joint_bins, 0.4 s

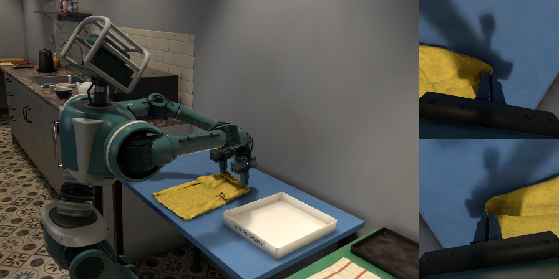R joints 93 7 -118 51 103 -62 -48, 631 -79 842, 19 1 -98, -98 -2 -19, 4. L joints 95 3 -125 48 -70 61 131, 633 68 843, 19 1 -98, 98 -1 19, 4. Torso joints 357. Base. Camera -407 -1133 1507, 59 75 -31, 79 -60 5

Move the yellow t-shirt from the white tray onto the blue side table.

118 119 131 103 127 131 116 0 116 118 129 100 128 127 115 0 128 128 128 128
